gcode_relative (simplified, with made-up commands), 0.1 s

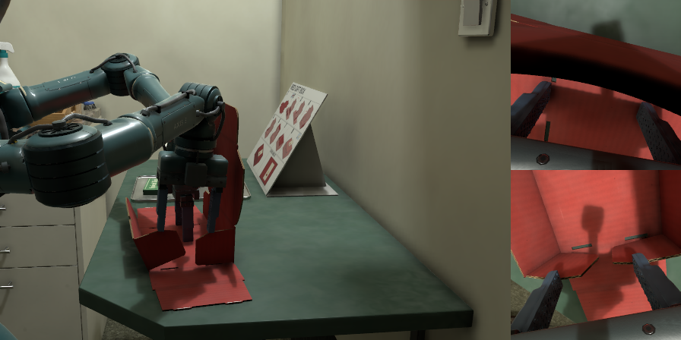R 469 -103 883, -12 -2 -99, 98 15 -12, 75. L 464 77 815, 1 0 -100, 15 -99 0, 91. Base. Camera 467 -985 1185, 13 96 -23, 99 -13 1

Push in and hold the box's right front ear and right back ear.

T1 G91 G1 X0.8 Y-0.3 Z-0.7 A0.1 B-0.5 C-0.1 S71.7
T2 G91 G1 X0.0 Y0.0 Z0.0 A0.0 B0.0 C0.0 S91.6
